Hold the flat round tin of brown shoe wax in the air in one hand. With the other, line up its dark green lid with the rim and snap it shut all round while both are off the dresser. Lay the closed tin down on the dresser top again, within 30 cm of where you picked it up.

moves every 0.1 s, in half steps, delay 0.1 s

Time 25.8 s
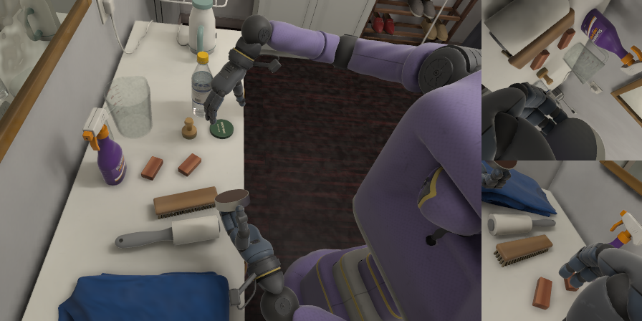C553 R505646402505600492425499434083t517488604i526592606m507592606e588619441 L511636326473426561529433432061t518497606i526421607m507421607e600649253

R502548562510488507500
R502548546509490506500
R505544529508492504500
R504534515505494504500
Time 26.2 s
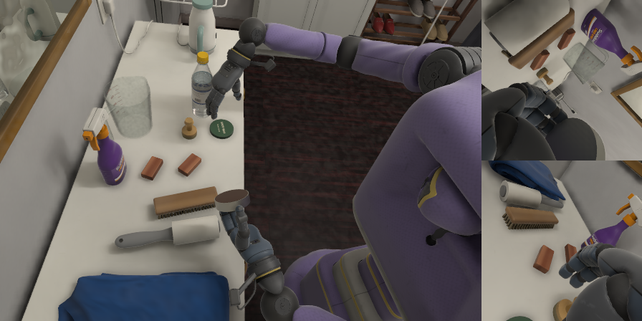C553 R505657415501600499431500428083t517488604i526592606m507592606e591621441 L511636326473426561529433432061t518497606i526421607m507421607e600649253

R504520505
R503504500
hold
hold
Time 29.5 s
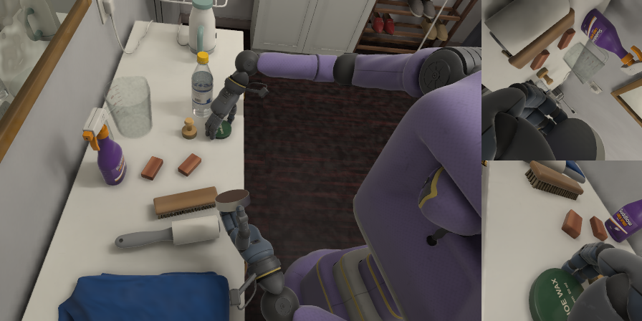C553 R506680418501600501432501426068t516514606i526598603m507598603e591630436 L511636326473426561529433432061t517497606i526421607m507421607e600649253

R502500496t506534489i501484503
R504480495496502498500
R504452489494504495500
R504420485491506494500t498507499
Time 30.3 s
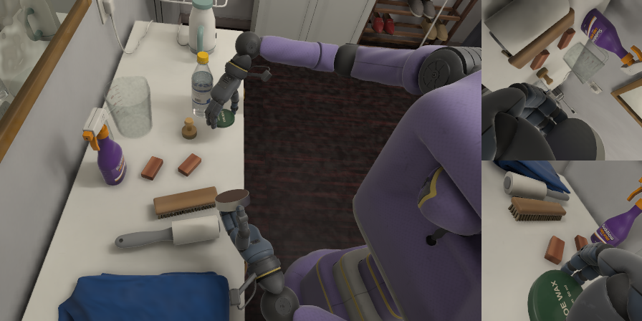C553 R506660410509599490428500431069t517509607i526593605m507593605e588623439 L511636326473426561529433432061t517497606i526421607m507421607e600649253

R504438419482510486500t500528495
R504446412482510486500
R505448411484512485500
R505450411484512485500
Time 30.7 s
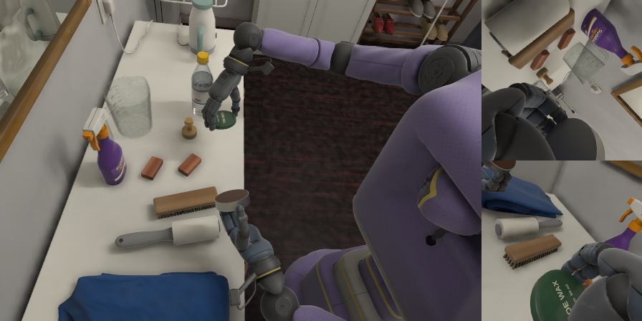C553 R506647393519596477422500437069t515512607i526596603m507596603e583623436 L511636326473426561529433432061t517497606i526421607m507421607e600649253

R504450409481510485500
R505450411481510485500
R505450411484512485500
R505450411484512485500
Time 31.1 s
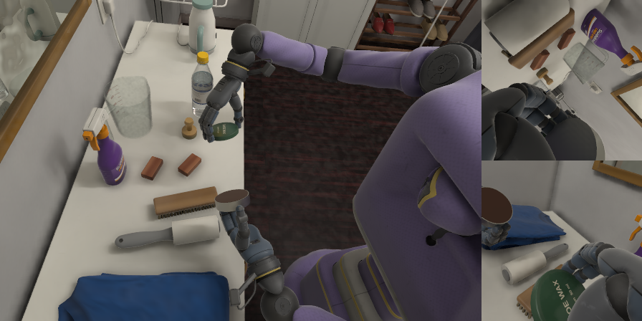C553 R507636373527589463417502444069t515512607i526596603m507596603e575625430 L511636326473426561529433432061t517497606i526421607m507421607e600649253

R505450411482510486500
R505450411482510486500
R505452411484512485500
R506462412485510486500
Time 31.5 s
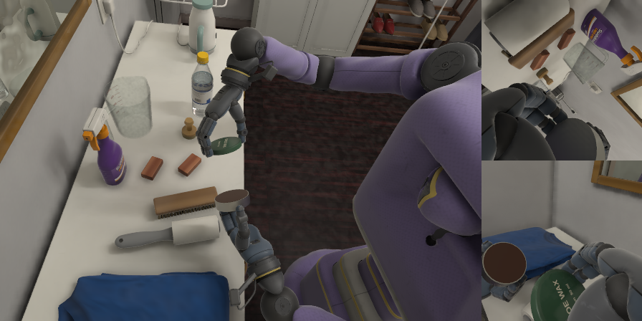C553 R507626353533580450413505450069t515512607i526596603m507596603e566627421 L511636326473426561529433432061t517497606i526421607m507421607e600649253

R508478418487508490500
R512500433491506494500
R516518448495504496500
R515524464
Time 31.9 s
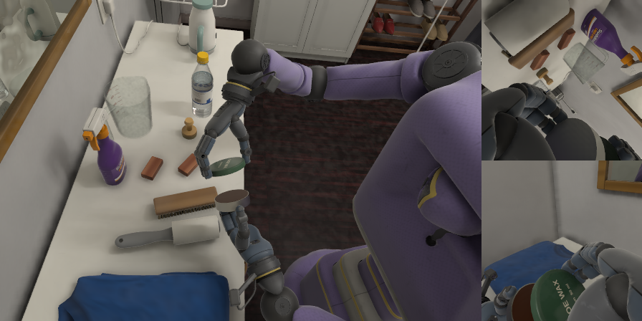C553 R509623337535574442411507455068t515512607i526596603m507596603e564630413 L511636326473426561529433432061t517497606i526421607m507421607e600649253

R510520477
R507510490
R505502496
hold
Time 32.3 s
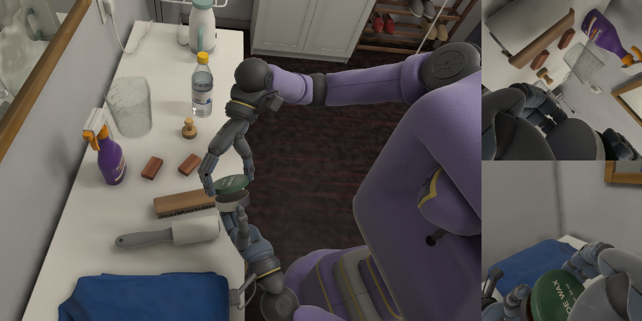C553 R511627333535573442411507455068t515512607i526596603m507596603e564632412 L511636326473426561529433432061t517497606i526421607m507421607e600649253

hold
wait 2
R503498500
hold
R502498499
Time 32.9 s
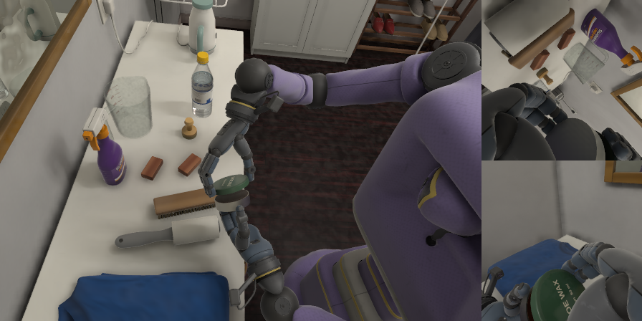C553 R511627333535573442411507455069t515512607i526596603m507596603e564632412 L511636326473426561529433432061t517497606i526421607m507421607e600649253

R502498499
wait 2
R501504492498502501500
R500512483500502503500
R502512483
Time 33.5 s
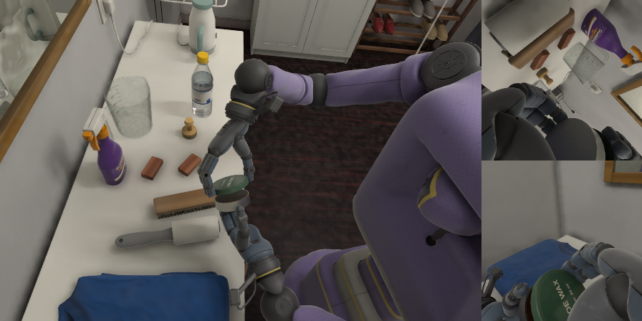C553 R510629332534573441411506456069t515512607i526596603m507596603e565633411 L511636326473426561529433432061t517497606i526421607m507421607e600649253

R504506489
hold
hold
hold
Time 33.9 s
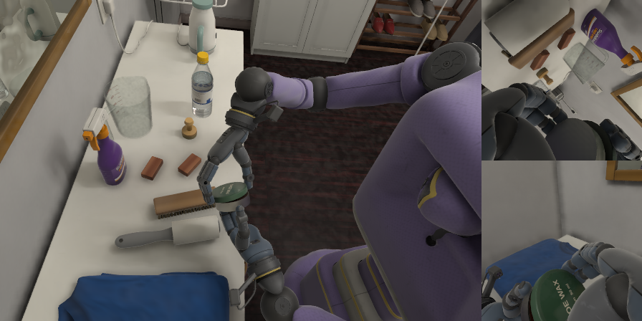C553 R510630331534573441411506456069t515512607i526596603m507596603e565634411 L511636326473426561529433432061t517497606i526421607m507421607e600649253

R505500494
R507504492
R509502496
R510500500
